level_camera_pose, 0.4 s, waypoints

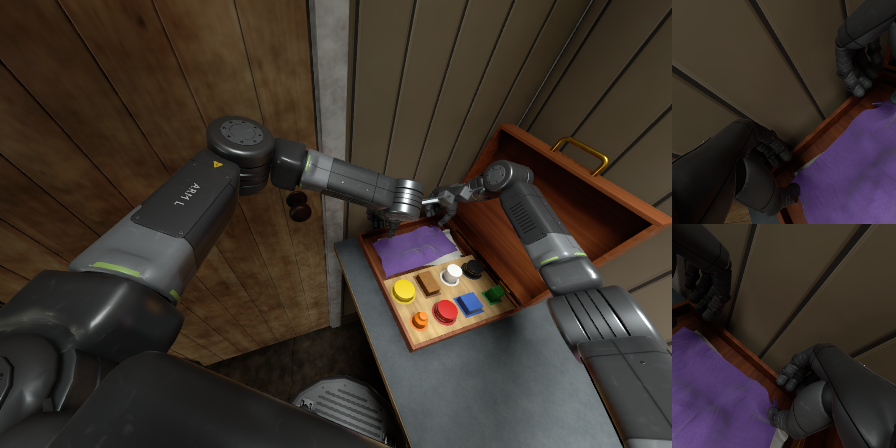R 297 524 483, -7 99 -10, -47 5 88, 28, tips 15 25 125, 21 69 126, 4 68 125, -12 68 121, -28 71 109. L 145 519 435, 6 100 -5, 12 -6 -99, 29, tips 15 -25 124, 21 -68 126, 4 -69 125, -12 -69 122, -27 -71 110. Base. Head 18 48. Camera 1431, 0 75 66, 100 0 0
R574631371493599490453505588028t500500500i500500500m500500500r500500500l500500500 L536630359506600495512494401029t500500500i500500500m500500500r500500500l500500500 B500500500 E500500

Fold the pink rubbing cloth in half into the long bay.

R574624370492599494453502588029i500499500 L537623358505600498512497401028i499499499r499500500l499500500 B500500501 E501499
